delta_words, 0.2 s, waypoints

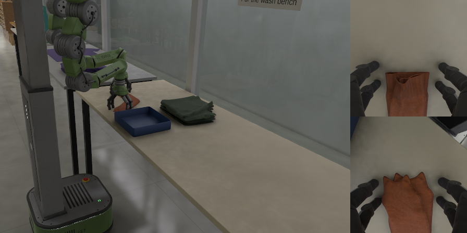R -287 645 1664, 0 100 0, -93 0 37, 100, tips 18 -58 147, 18 58 147, -18 58 147, -18 -58 146. L -339 645 2008, 0 100 0, 83 0 55, 100, tips 18 58 147, 18 -58 147, -18 -58 147, -18 57 147. Base. Camera 1459, 2 38 93, 100 -6 0

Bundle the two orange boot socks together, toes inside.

R down 2 tipaway 0 close 11t500507501i500491501m500491501r500511501 L left 1 down 3 near 1 tipaway 0 close 13t500492500i500510501m500510501r500490501 B500500500
